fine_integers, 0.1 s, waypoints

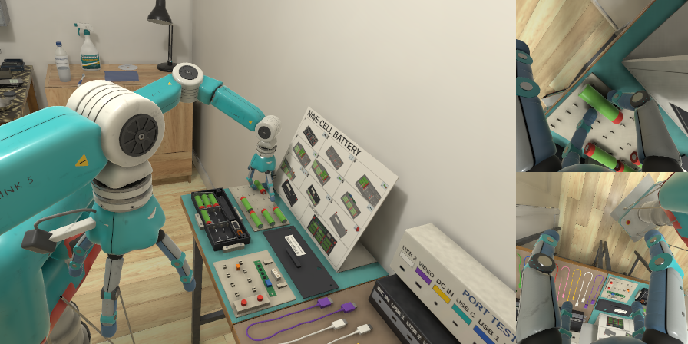R 345 -238 329, 0 0 -100, 0 100 0, 126, tips 0 -73 123, 72 0 123, 0 72 123, -72 0 123. L 503 458 21, -1 0 -100, 89 45 -1, 23, tips 0 18 123, 96 0 108, 0 -18 123, -96 0 109. Base. Camera 484 -544 699, 1 85 -53, 99 6 11
34452,-23799,32942,3,-31400,5,12610,0,-7256,12321,7238,0,12328,0,7238,12328,-7239,0,12327,50330,45814,2090,-16407,-26705,69,2269,0,1820,12327,9603,0,10839,0,-1789,12303,-9588,0,10853,0,0,0

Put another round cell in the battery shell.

34394,-23810,32956,2,-31408,3,12610,0,-7253,12323,7235,0,12329,0,7235,12329,-7235,0,12329,50334,45813,2137,-16406,-26710,68,1288,0,1320,12327,9551,0,10895,0,-1289,12303,-9557,0,10891,0,-1,3
